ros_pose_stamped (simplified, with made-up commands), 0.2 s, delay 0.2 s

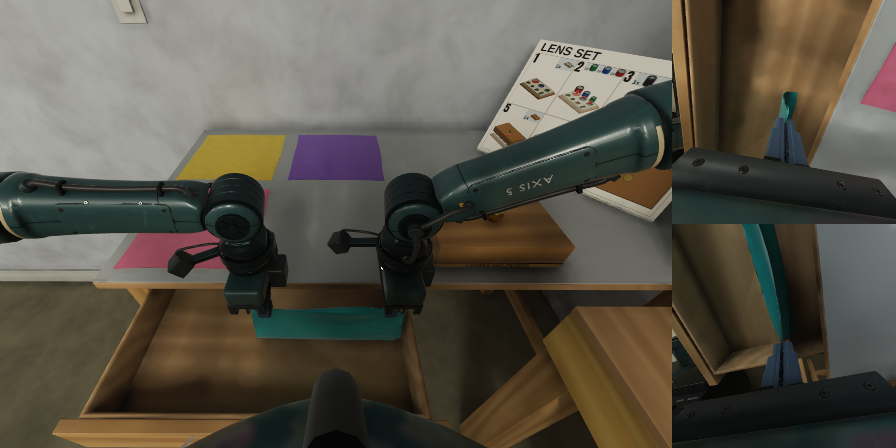R 366 -87 865, -1 -1 -100, 100 -1 -1, 2. L 366 115 864, -1 1 -100, 100 0 -1, 2. Base. Head 0 43. Camera 112 0 1286, 73 0 -68, 0 -100 0
right_pose: {position: {x: 0.3665, y: -0.0875, z: 0.8647}, orientation: {x: 0.709, y: 0.705, z: -0.005, w: 0.001}}
right_gripper: {position: 0.0021}
left_pose: {position: {x: 0.3661, y: 0.1150, z: 0.8643}, orientation: {x: -0.706, y: -0.708, z: 0.000, w: 0.006}}
left_gripper: {position: 0.0023}
base: {forward: 0.0000, left: 0.0000, turn_left: 0.000}
head: {pan: 0.000, tilt: 0.751}

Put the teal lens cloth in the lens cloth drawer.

right_pose: {position: {x: 0.3470, y: -0.0875, z: 0.8483}, orientation: {x: 0.707, y: 0.708, z: 0.002, w: 0.002}}
right_gripper: {position: 0.0011}
left_pose: {position: {x: 0.3471, y: 0.1150, z: 0.8480}, orientation: {x: -0.706, y: -0.708, z: 0.000, w: -0.001}}
left_gripper: {position: 0.0007}
base: {forward: -0.0001, left: 0.0001, turn_left: 0.000}
